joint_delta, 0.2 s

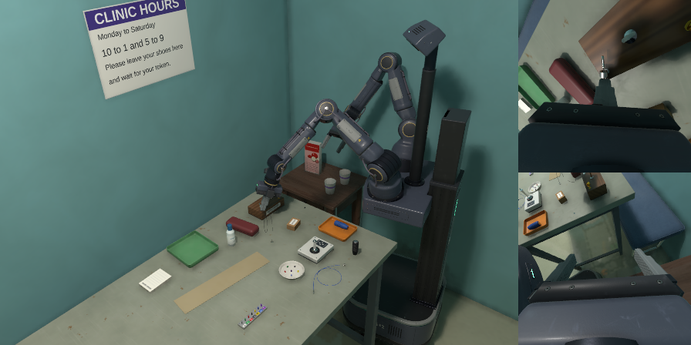R joints -10 27 -15 123 67 38 57, 419 -65 953, 22 72 -65, 89 -42 -16, 110. L joints -17 58 -68 92 51 33 69, 524 446 868, 23 25 -94, -73 -60 -34, 0. Torso joints 520. Base. Camera -372 1792 1994, 48 -72 -50, -85 -52 -7

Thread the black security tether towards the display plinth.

L500500500500500500501526 B500500500
